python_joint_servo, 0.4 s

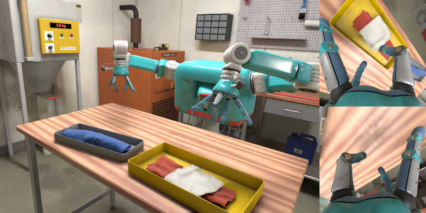R joints 77 78 -49 109 104 -105 -130, 419 -337 184, 0 0 -100, -100 -2 0, 42, tips 0 -28 123, 93 0 112, 0 28 123, -92 0 112. L joints 92 66 -65 94 -94 87 48, 564 283 211, 39 0 -92, 92 0 39, 45, tips 0 29 123, 96 0 108, 0 -30 123, -96 0 108. Torso joints 382. Base. Camera 1237 571 450, -75 -59 -28, -63 78 4
right.servo_j([1.348, 1.367, -0.853, 1.905, 1.815, -1.837, -2.272])
right.gripper.move(0.042)
right.move_thumb(0.000, -0.028, 0.123)
right.move_index(0.093, 0.000, 0.112)
right.move_middle(0.000, 0.028, 0.123)
right.move_ring(-0.092, 0.000, 0.112)
left.servo_j([1.606, 1.158, -1.128, 1.642, -1.633, 1.519, 0.841])
left.gripper.move(0.045)
left.move_thumb(0.000, 0.029, 0.123)
left.move_index(0.096, 0.000, 0.108)
left.move_middle(0.000, -0.030, 0.123)
left.move_ring(-0.096, 0.000, 0.108)
torso.move(0.382)
base.move(0.000, 0.000, 0.000)

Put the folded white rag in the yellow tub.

finish()
